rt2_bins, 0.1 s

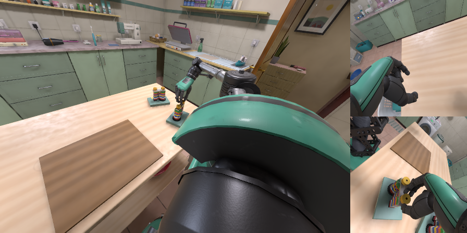R 323 -650 926, 1 1 -100, 27 96 1, 24, tips 15 27 124, 24 65 126, 7 67 125, -10 40 65, -21 39 59. L 551 303 1000, 0 -26 -97, -100 0 0, 31, tips 15 -15 124, 15 -79 125, 6 -44 74, -10 -40 66, -21 -39 60. Base. Head -61 36. Camera 104 -77 1295, 31 -71 -63, -87 -49 12

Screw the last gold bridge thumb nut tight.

0 128 128 128 128 128 126 200 128 128 128 128 128 128 128 129 127 128 128 128 128 128 128 128 128 128 128 128 128 172 128 128 128 128 128 128 128 128 128 128 128 128 128 128 128 128 128 128 128 128
